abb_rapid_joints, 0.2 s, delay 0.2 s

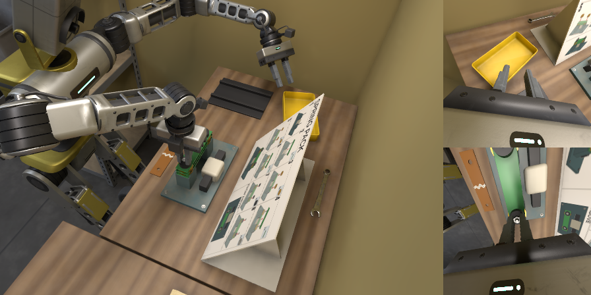R joints 132 16 -124 97 -50 70 150, 418 -54 123, 0 0 -100, 100 2 0, 12. L joints 95 68 -93 78 -60 52 -40, 583 361 116, 57 -48 -67, -65 -76 0, 32. Torso joints 358. Base. Camera 686 -518 823, -21 59 -78, 93 36 2
T_ROB_R: MoveAbsJ [132.3,16.1,-124.4,97.4,-49.6,69.6,149.7], vmax, fine, tool0;
T_ROB_R: g_MoveTo 12.3;
T_ROB_L: MoveAbsJ [95.2,68.2,-92.7,78.0,-59.9,52.2,-39.9], vmax, fine, tool0;
T_ROB_L: g_MoveTo 32.2;
Set_torso [358.3];
Set_base [0.0,0.0,0.0];

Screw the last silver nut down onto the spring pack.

T_ROB_R: MoveAbsJ [132.3,16.0,-124.4,97.4,-49.6,69.6,149.9], vmax, fine, tool0;
T_ROB_R: g_MoveTo 26.3;
